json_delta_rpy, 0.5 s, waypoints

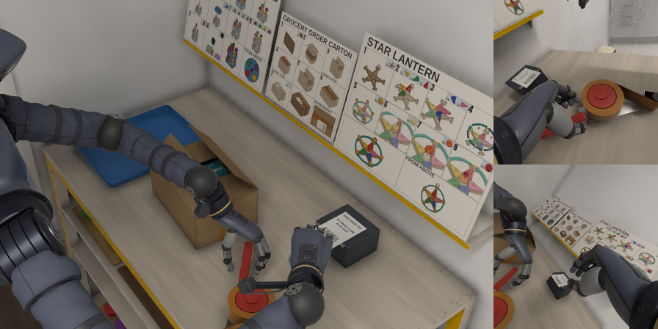R 563 -325 1062, 39 51 -77, 48 60 64, 11, tips 15 34 125, 21 60 126, 3 60 126, -13 60 122, -28 62 110. L 508 -179 899, -19 -28 -94, -82 58 0, 44, tips 15 -18 124, 21 -76 125, 4 -76 125, -12 -77 122, -27 -79 109. Base. Camera 29 -1054 1993, 38 68 -62, 88 -48 0

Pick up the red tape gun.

{"right": {"position": {"x": 0.0, "y": 0.1, "z": 0.0}, "thumb": {"thumb_x": 0.7, "thumb_y": -0.5, "thumb_z": 0.1}, "index": {"index_x": 0.0, "index_y": -0.4, "index_z": 0.2}, "middle": {"middle_x": 0.0, "middle_y": 0.1, "middle_z": 0.1}, "ring": {"ring_x": 0.0, "ring_y": -0.1, "ring_z": 0.0}}, "left": {"position": {"x": 1.8, "y": 1.4, "z": -45.2}, "rotation": {"roll": -0.3, "pitch": 0.3, "yaw": 0.0}, "grip": 0.46, "thumb": {"thumb_x": 0.2, "thumb_y": -0.4, "thumb_z": 0.1}, "index": {"index_x": 0.0, "index_y": -0.2, "index_z": 0.0}, "middle": {"middle_x": 0.0, "middle_y": -0.2, "middle_z": 0.0}, "ring": {"ring_x": 0.0, "ring_y": -0.5, "ring_z": 0.0}, "little": {"little_x": -0.1, "little_y": 0.1, "little_z": 0.0}}}
